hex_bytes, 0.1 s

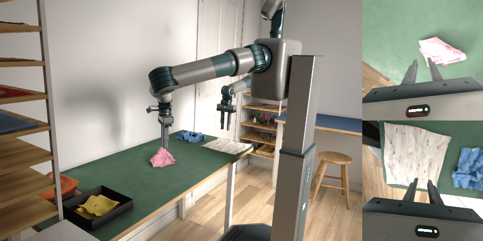R 317 508 1885, 0 100 -1, -81 0 59, 34. L -78 494 1453, 0 100 0, -29 0 96, 34. Base. Camera 1396, 1 24 97, 100 -2 0

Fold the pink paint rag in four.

800800800800800800BC67FD80E8278017FF7E5BB6800800800
